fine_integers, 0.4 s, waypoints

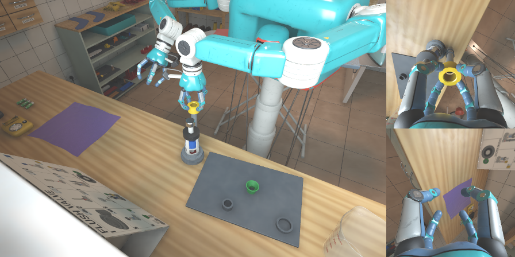R 479 -278 198, 62 1 -79, 64 -58 50, 55, tips 0 -35 123, 35 0 123, 0 34 123, -34 0 123. L 452 -34 200, 1 0 -100, -9 -100 0, 36, tips 0 23 123, 25 0 123, 0 -26 123, -24 0 123. Camera 843 444 677, -45 -56 -69, -76 65 -3
47871,-27804,19785,24207,12447,8448,5542,0,-3457,12319,3457,0,12308,0,3425,12288,-3418,0,12281,45187,-3364,20045,31368,-1338,122,3554,0,2301,12330,2514,0,12268,0,-2593,12291,-2404,0,12303

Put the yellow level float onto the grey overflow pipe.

47895,-27801,19777,24206,12446,8448,5506,0,-3460,12239,3467,0,12314,0,3380,12297,-3399,0,12289,45244,-3317,16318,31368,-1354,162,2075,0,1204,11916,1118,0,11737,0,-994,11702,-897,0,11741
